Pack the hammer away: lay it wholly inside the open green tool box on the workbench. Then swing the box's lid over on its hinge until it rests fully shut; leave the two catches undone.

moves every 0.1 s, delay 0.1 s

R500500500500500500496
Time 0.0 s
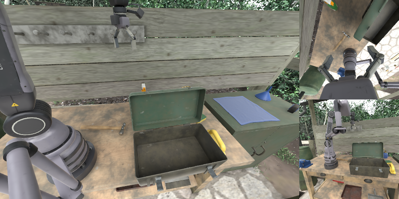C536 R471515368500600500580500439092

R496508499500502500500
R489521498500504500494
R482535498500509500500
R479546498500514500495
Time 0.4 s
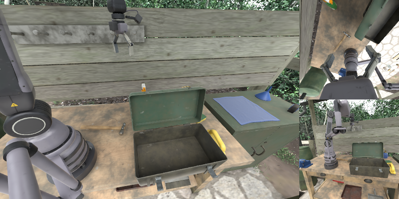C536 R465526367500600500573500432084

R476553497500517500500
R474556497500518500495
R474557497500518500500
R475558496500517500496
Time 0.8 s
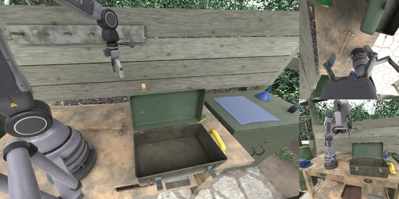C536 R456548366500600500555500417077

R479558496501516500500
R482559497501516500495
R485561498500516500500
R487562498500516500495
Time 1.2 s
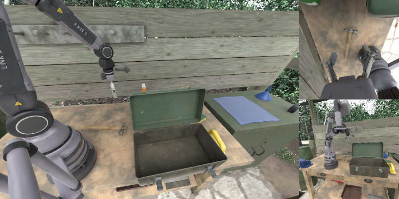C536 R447574365500600500534500406069

R487561498500517500500
R486561498501517500496
R486560498501517500500
R487558498500516500496
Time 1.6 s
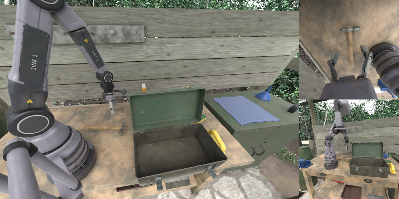C536 R442600364500600500509500400062

R490551498500512500500
R493542499501507500500
R497526500501504500500
R499511500
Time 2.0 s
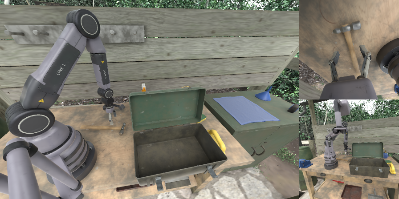C536 R438618363500600500496500400059

hold
hold
hold
hold
R500514501
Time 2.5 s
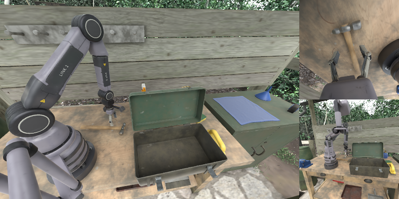C536 R438619363500600500496500400059

R501529501499499499500
R501536500
R500535500500500500500
R500528500
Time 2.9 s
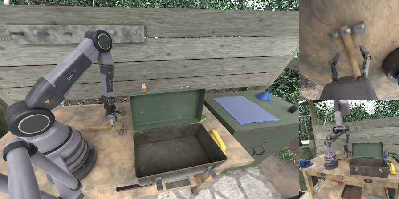C536 R439632363500600499497499400059

R500518500
R500508500
hold
R500500500
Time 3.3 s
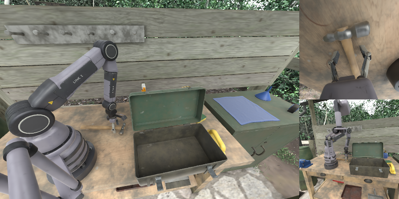C536 R439637363500600500496500400059

R500500500500500500460
R500500500500500500460
R500500500500500500460
R500500500500500500460
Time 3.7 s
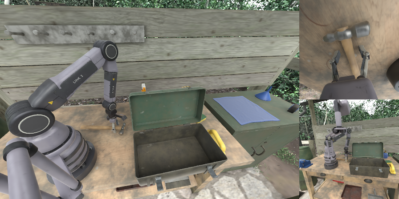C536 R439637363500600500496500400045

R500500500500500500460
R500500500500500500463
hold
hold
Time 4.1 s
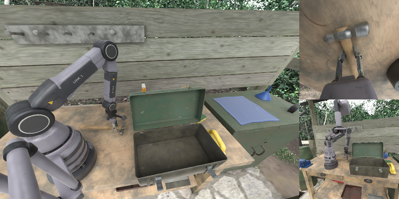C536 R438637363500600500496500400023

hold
hold
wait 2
R500486500
R500470499
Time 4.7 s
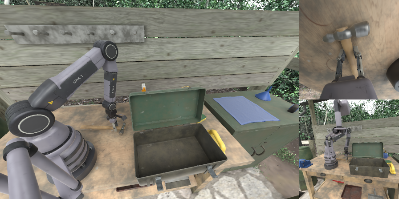C536 R439637363500600500496500400023

R500454498
R501446497500499500500
R501450497
R501460497
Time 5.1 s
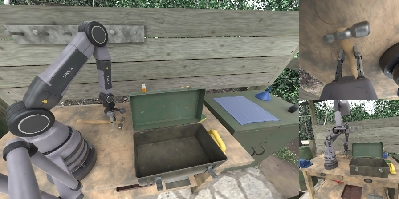C536 R439617362500600500497500400023

R501464497
R502459497
R503448495500499500500
R504440494
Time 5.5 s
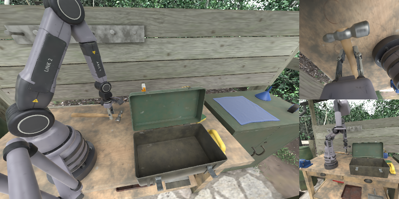C536 R439597360500600500498500400023

R506437493
R508438492499499499500
R510438491
R514440489
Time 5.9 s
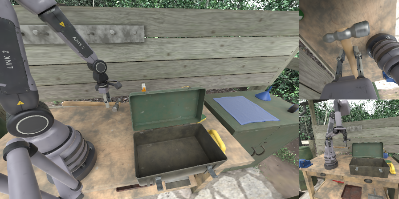C536 R442573357500600500499500400023

R520443486
R529449483
R539458480500501500500
R548470477
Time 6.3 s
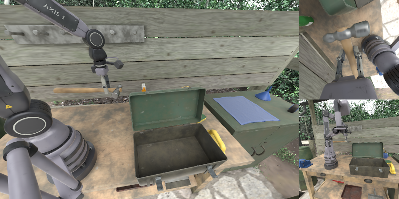C536 R452550351500600500499500400023

R554486475499502499500
R558498474
R558508475
R558515477500500500500
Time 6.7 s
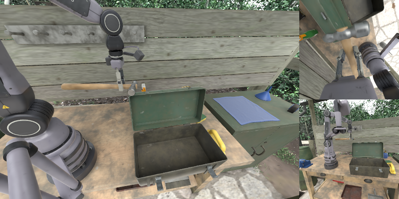C536 R474545340500600500497500400023

R558521479500499500500
R558525482500498499500
R556529484500497499500
R555533485500497500500
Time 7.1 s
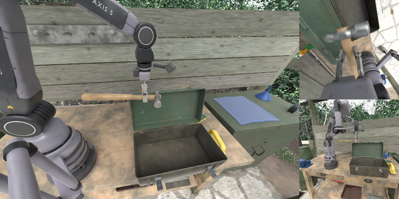C536 R501556331500600500500500400023

R553535486499496500500
R553537488499496499500
R552539490500495499500
R551541490500495499500
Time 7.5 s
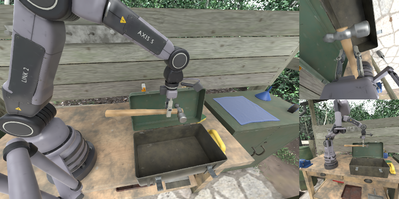C536 R520569326500600500505500400023

R549541491500495499500
R548542491500495499500
R545541493500495499500
R539539494500496500500
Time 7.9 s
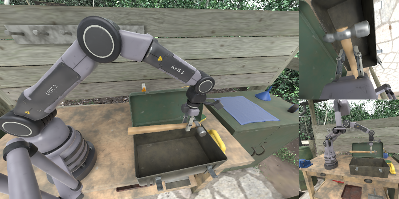C536 R540585322500600500513500401023

R528533496500497500500
R517524498500498499500
R508512499
hold
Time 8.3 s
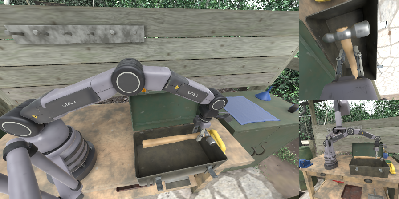C536 R551597320500600500517500401023

hold
hold
R500513501
R500529501499500500500
R499543501
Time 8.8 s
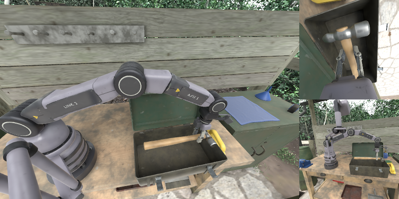C536 R551602320500600500517500401023

R500549500
R500550500
R500547500
R500537500
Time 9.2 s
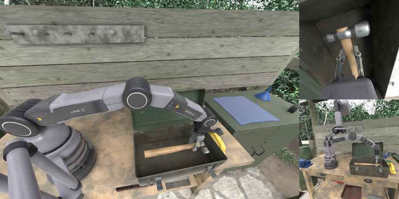C536 R551623320500600499517499401023

R500527500
R500518500
R500513500
R500508500
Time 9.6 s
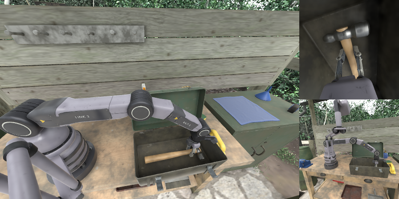C536 R551635320500600499517499401023

R501505500
hold
hold
hold
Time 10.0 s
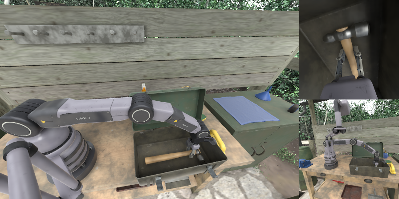C536 R551636320500600499517499401023

R500499500
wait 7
R500500500500500500525
hold
hold
hold
hold
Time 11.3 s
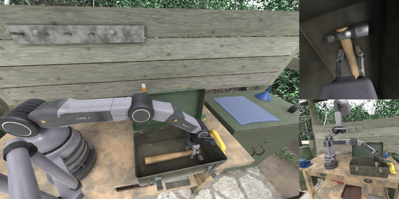C536 R551636320500600499517499401039

hold
hold
hold
R500489501
R500475502500500499500
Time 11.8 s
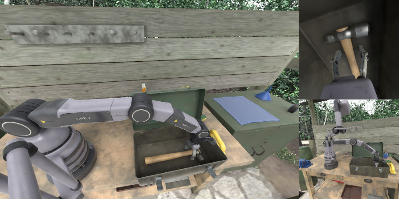C536 R551636320500600499517499401048

R501461505500500498500
R502451509500500497515
R503445514499500496500
R503443517499500496533
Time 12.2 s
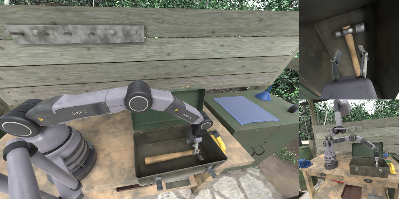C536 R552618323504600499517498401050

R504443520500500495500
R504444521500500494532
R505444521499500493500
R505444520499500493500
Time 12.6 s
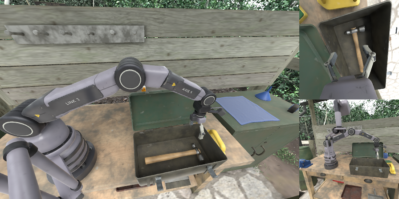C536 R553593332512599498517496402081

R504443520499500493500
R503443518499500494500
R503442519499500493500
R503445522500499493500
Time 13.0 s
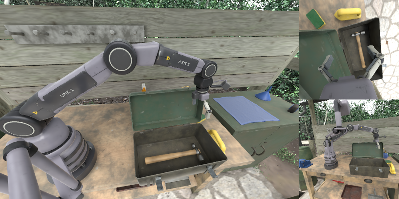C536 R555569340522597496516493402092

R502458533499499491500
R500472543499500490500
R497488550499500490500
R497498551499500490500
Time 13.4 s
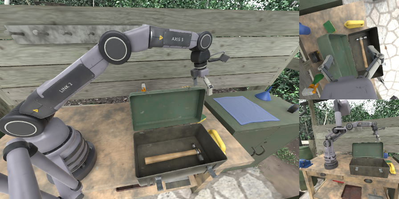C536 R555553355535594495516489402092

R499506541499500492500
R501510528500500494500
R501508515
hold
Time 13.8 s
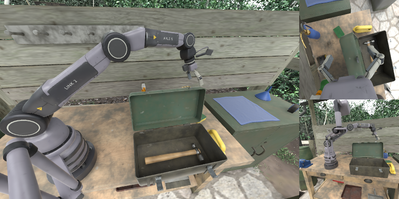C536 R555555371545589494514487402092

hold
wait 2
R508511499
R515522497
R518528492
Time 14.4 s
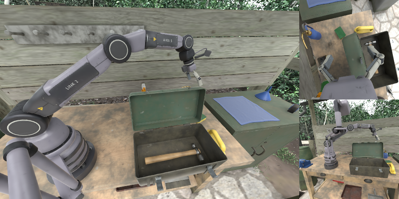C536 R557559371545589495514487402092

R517525486502501500500
R515513472506502501500
R512501460510503501500
R511497453514504501500
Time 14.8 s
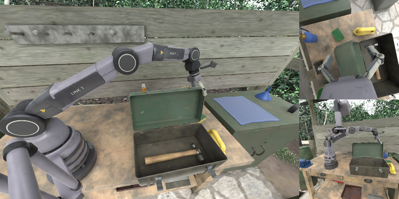C536 R564566362544590499513493401092

R509500451516504502500
R509504451517504502500
R509508451519504502500
R509514454519504503500
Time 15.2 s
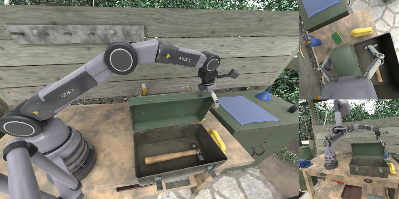C536 R568566342543588519507517402092

R510520455519504503500
R510525458519505503500
R509529462519505503500
R510532467519505502500
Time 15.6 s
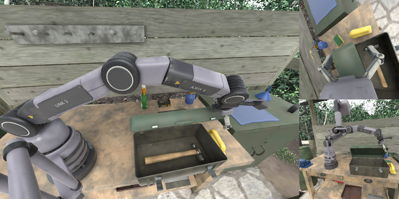C536 R573577321541580543498548412092

R510534471518505502500
R509533478516504502500
R509530483513504501500
R507524489507504500500
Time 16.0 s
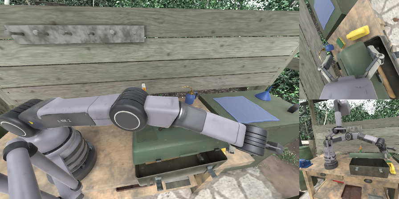C536 R576590311542570557492566425092

R505520492502503500500
R503514495499502500500
R501511496498502501500
R500508496497502501500
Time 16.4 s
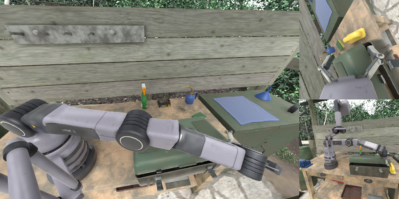C536 R578598308544568558489568428092

R500508495496501501500
R499505495496501501500
R498503495496501502500
R497502495496501502500
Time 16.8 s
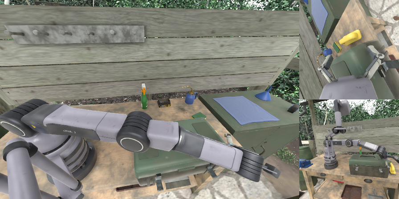C536 R578601306544572554486565425092

R497501496497500502500
R499500497498500501500
hold
R500500500
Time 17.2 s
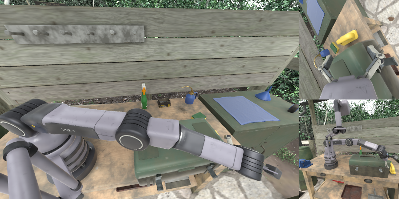C536 R577601304543575550485561422092

hold
hold
R494497495496500504500
R487491490491500508500
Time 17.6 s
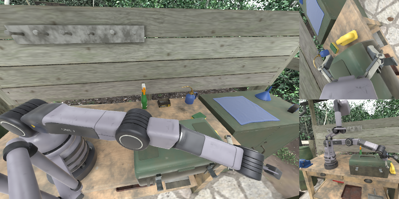C536 R577601304542576550484561422092

R480476491488500511500
R476462495487500511500
R478453502490500509500
R482453509494500506500
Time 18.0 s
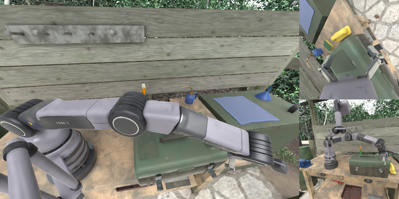C536 R567586302529589535476542413092

R488462511497500503500
R492473510
R496485506
hold
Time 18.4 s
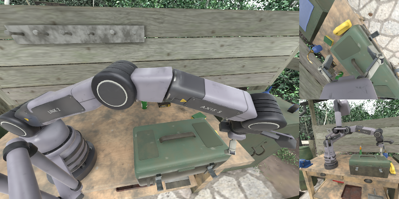C536 R563574306527591532475539412092

hold
hold
hold
hold
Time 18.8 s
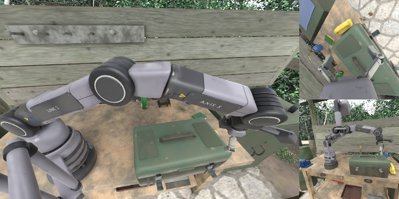C536 R563574306527591533475539412092

hold
hold
hold
hold
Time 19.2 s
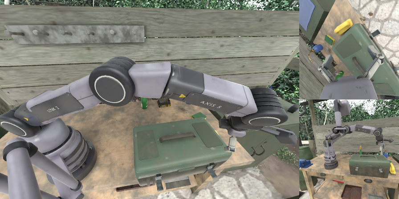C536 R563574306527591533475539412092

done
